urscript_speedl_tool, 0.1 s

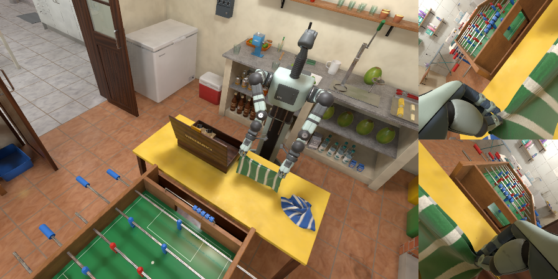R 312 1087 949, 0 100 1, -58 0 -81, 0, tips 12 31 105, 15 40 105, 3 42 105, -11 38 102. L 512 1087 810, 2 100 0, 59 -1 81, 0, tips 13 -32 105, 19 -43 106, 4 -42 105, -11 -39 103. Base. Camera 1281, 6 71 70, 100 -8 0

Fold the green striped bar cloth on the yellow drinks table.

speedl(in_tool([0.000, 0.000, 0.000, 0.00, 0.00, 0.00]), a=5) # right
rq_move(255) # right
set_thumb([0.000, 0.000, 0.000]) # right
set_index([0.000, 0.000, 0.000]) # right
set_middle([0.000, 0.000, 0.000]) # right
set_ring([0.000, 0.000, 0.000]) # right
speedl(in_tool([0.000, 0.000, 0.000, 0.00, 0.00, 0.00]), a=5) # left
rq_move(253) # left
set_thumb([0.000, 0.000, 0.000]) # left
set_index([0.000, 0.000, 0.000]) # left
set_middle([0.000, 0.000, 0.000]) # left
set_ring([0.000, 0.000, 0.000]) # left
set_base([0.000, 0.000, 0.00])
